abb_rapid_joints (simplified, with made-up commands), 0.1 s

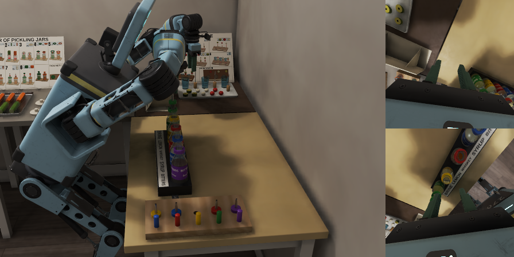R joints 157 14 -84 103 -55 96 -50, 369 -1 272, -1 0 -100, -61 -79 1, 46. L joints 149 62 -82 106 111 -114 69, 450 340 260, 0 -1 -100, 34 -94 1, 42. Torso joints 297. Base. Camera 466 -1449 861, -1 89 -46, 100 1 1
T_ROB_R: MoveAbsJ [157.0,14.3,-84.1,103.1,-55.2,95.6,-50.2], v10, fine, tool0;
T_ROB_R: g_MoveTo 46.0;
T_ROB_L: MoveAbsJ [148.5,61.7,-82.3,105.6,110.7,-114.0,69.1], v10, fine, tool0;
T_ROB_L: g_MoveTo 41.7;
Set_torso [297.2];
Set_base [0.0,0.0,0.0];

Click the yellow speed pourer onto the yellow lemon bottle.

T_ROB_R: MoveAbsJ [156.9,23.5,-84.7,110.9,-54.6,96.0,-51.8], v400, fine, tool0;
T_ROB_L: MoveAbsJ [148.6,61.7,-82.3,105.5,110.7,-114.1,69.1], v10, fine, tool0;
Set_base [0.0,-0.1,0.0];
